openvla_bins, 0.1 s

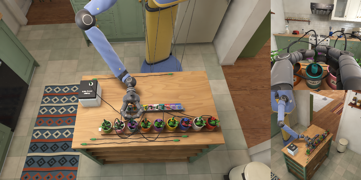R -21 176 1094, 4 87 -49, -100 5 1, 3, tips 0 -14 158, 15 9 160, -15 13 161. Base. Camera 2071, -4 -50 -87

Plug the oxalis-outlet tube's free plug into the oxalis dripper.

128 128 129 128 128 128 0 128 128 128 128 128 128 128 128 128 128 128 128
